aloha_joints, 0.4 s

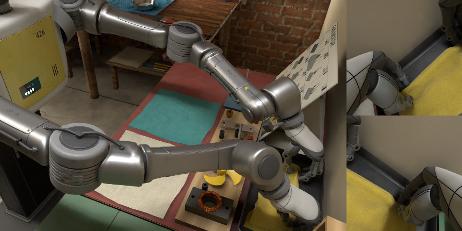R joints 81 25 -82 52 63 -49 54, 892 -76 20, 2 6 -100, 100 5 2, 0, tips 18 46 131, 25 61 134, 7 62 134, -11 59 131. L joints 80 24 -74 48 68 -53 38, 884 91 22, -6 -5 -100, -99 15 5, 21, tips 16 -33 134, 24 -70 135, 6 -71 135, -11 -71 132. Torso joints 562. Base. Camera 786 -561 677, -30 72 -63, 92 39 1
[1.394, 0.425, -1.296, 0.846, 1.190, -0.917, 0.668, 0.20, 0.016, -0.033, 0.134, 0.024, -0.070, 0.135, 0.006, -0.071, 0.135, -0.011, -0.071, 0.132, 1.420, 0.428, -1.439, 0.902, 1.096, -0.849, 0.950, 0.00, 0.018, 0.046, 0.131, 0.025, 0.061, 0.134, 0.007, 0.062, 0.134, -0.011, 0.059, 0.131, 0.562, 0.000, 0.000, 0.000]

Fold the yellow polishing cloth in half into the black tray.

[1.394, 0.444, -1.316, 0.886, 1.189, -0.915, 0.699, 0.24, 0.015, -0.030, 0.134, 0.025, -0.071, 0.136, 0.006, -0.072, 0.135, -0.011, -0.072, 0.132, 1.419, 0.430, -1.439, 0.907, 1.094, -0.849, 0.952, 0.00, 0.018, 0.058, 0.126, 0.023, 0.051, 0.131, 0.006, 0.058, 0.133, -0.011, 0.057, 0.131, 0.562, 0.000, 0.000, 0.000]
